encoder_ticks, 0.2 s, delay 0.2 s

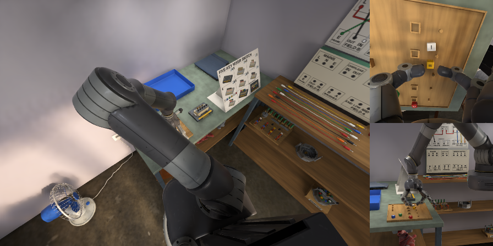R joints -52 47 -50 123 46 48 105, 496 67 33, -3 -1 -100, -92 -40 3, 23, tips 0 -25 158, 30 124 157, 0 22 160, -30 125 157. Torso joints 770. Camera 20 134 830, 54 -18 -82, -31 -95 0
1458,2586,1481,3442,2570,2589,3246,23,0,-25,158,30,124,157,0,22,160,-30,125,157,770

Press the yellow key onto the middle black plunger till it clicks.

1462,2604,1489,3440,2596,2583,3224,23,0,-25,158,30,125,157,0,22,160,-30,125,157,770
